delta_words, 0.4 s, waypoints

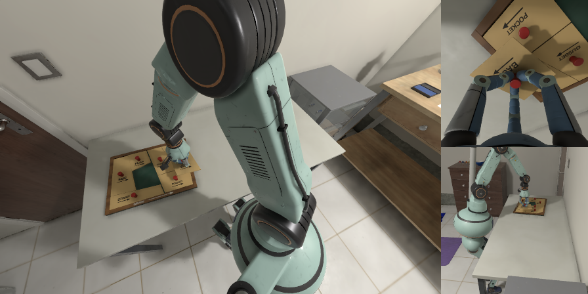R -168 596 315, 1 100 1, -61 0 79, 9, tips 0 -10 145, 11 7 146, -13 7 146. Base. Camera 680, 0 83 55, 100 0 0

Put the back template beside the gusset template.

R left 157 down 11 near 37 cw 1 tipleft 1 open 12t500523485i470483475m531482474
